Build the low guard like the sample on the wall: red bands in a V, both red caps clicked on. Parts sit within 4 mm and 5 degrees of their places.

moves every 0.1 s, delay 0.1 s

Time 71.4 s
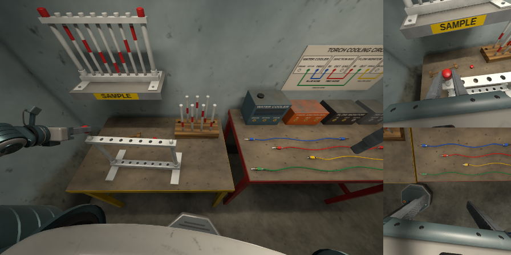C550 R646590298500600500599500486128e665529215 L374618346504570572600500495029e337560222

L498512495
L499507498
hold
L500500498
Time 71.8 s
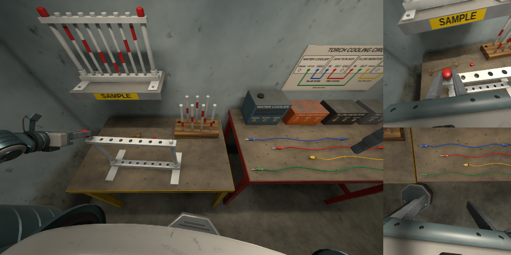C550 R646590298500600500599500486128e665529215 L374622344504570571600500494029e338560218

hold
hold
hold
L500502500
L500506500
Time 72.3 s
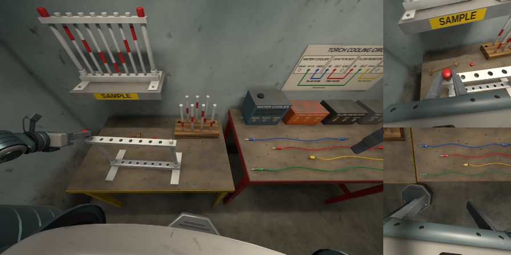C550 R646590298500600500599500486128e665529215 L374622343504570571600500494029e338560219

L500510500
L500513499
L500514499
L500514499e500507501
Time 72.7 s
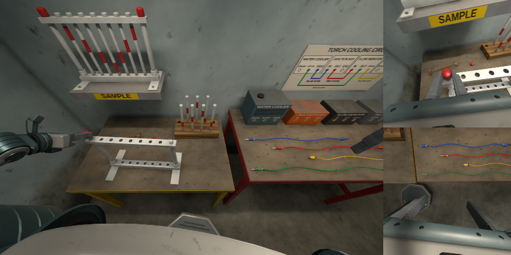C550 R646590297500600500599500486128e665529215 L374625344504570571600500494029e338561219

L500515499
L500514499
L500514499
L500513498
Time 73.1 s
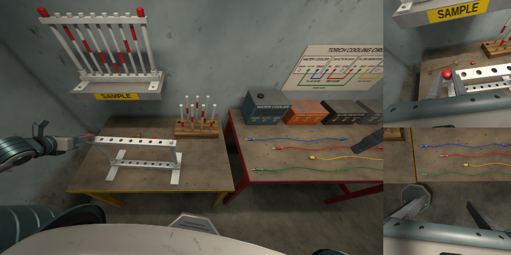C550 R646590298500600500599500486128e665529215 L374629344504569572600500494029e338563220

L499514498
L499513499498500499500
hold
hold
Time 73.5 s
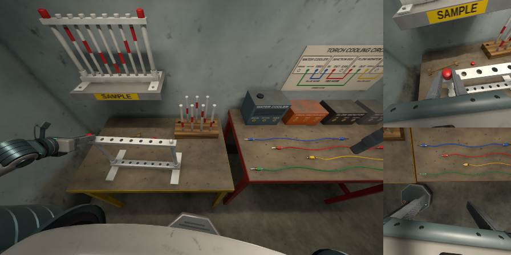C550 R646590298500600500599500486128e664529216 L374630345504568573600501494029e337564220

hold
L498509499
L498505499
L498501499
L499497500
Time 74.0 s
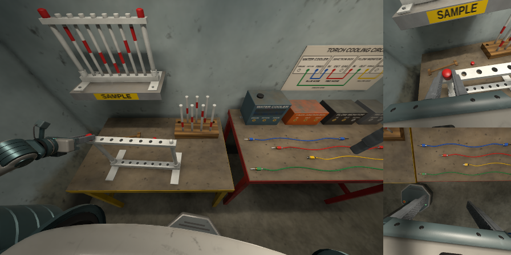C550 R646590298500600500599500486128e664529215 L374630344504568573600501494029e337564220

hold
hold
hold
hold
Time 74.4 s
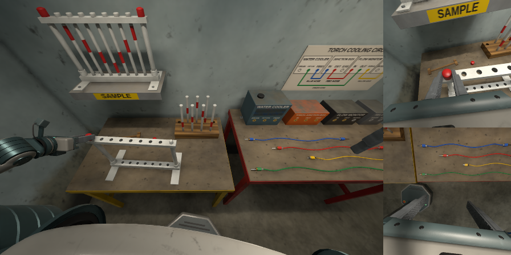C550 R647590297500600500599500486128e665529215 L374629344504570572600500494029e338563220

L500498498500500500521
L500499498
hold
L500502498
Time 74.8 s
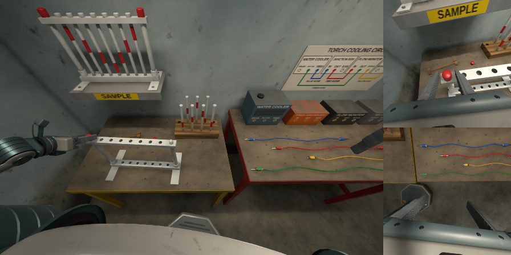C550 R646590297500600500599500486128e665529215 L374629344504570572600500494050e337562220

hold
hold
hold
hold
L500499499
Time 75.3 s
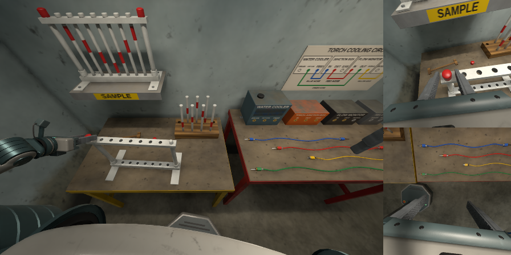C550 R646590297500600500599500486128e665529215 L374630344504570572600500494050e338562220

hold
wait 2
L499494496
L499487493
L499477488e503495482
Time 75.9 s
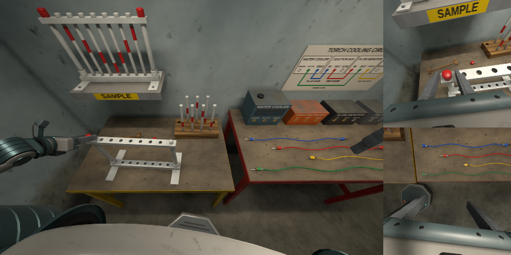C550 R646590297500600500599500486128e665529215 L374629343504570572600500494050e338562220

L500470485e505493482
L503470490498499500500e501493490
L507475499495499500500
L515483516490497500500
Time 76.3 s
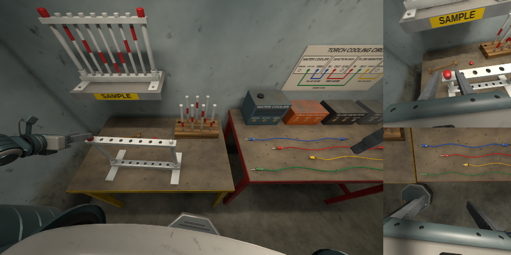C550 R646590298500600500599500486128e665529215 L374621340504570571600500495050e339560215

L523490532486495500503
L531500545482492500500
L536511550481490500500
L538525548482487499500
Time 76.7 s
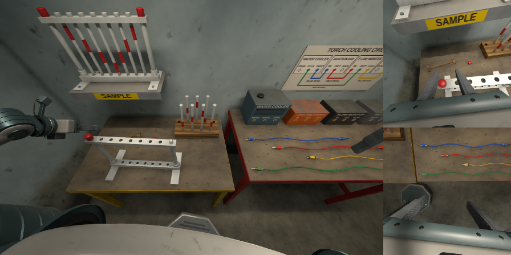C550 R646589298500600500599500486128e665529215 L381618350500580560600499500053e335556234

L538538543485485499500
L537547537488484499500
L536553533490483499503e529500597
L537554532491482499500e535503592
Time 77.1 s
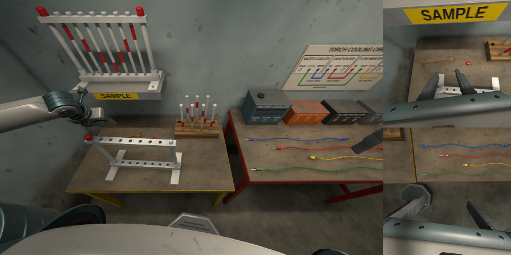C550 R646589297500600500599500486128e665529214 L392629363493589545599499516053e338553269

L539553533492482498500e540505587
L541552533493482498500e545511582
L542552532493482498500
L542553530495482498500
